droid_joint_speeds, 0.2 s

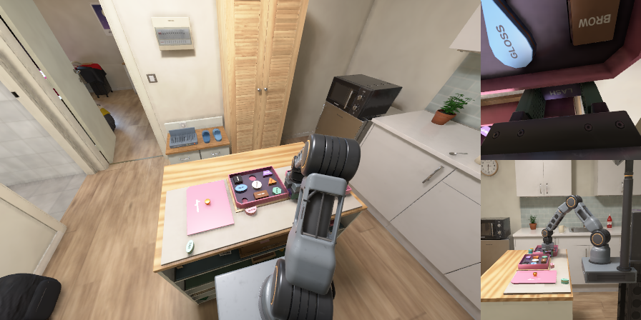R joints 30 34 107 0 39 59, 442 -225 925, -1 0 -100, -100 -2 1, 49. Torso joints 546. Base. Camera 21 146 1581, 73 -18 -66, -24 -97 0

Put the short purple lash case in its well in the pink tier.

[0.00, -0.14, 0.00, 0.00, 0.14, 0.00, 0.59, 0.000, 0.000, 0.000, 0.00]
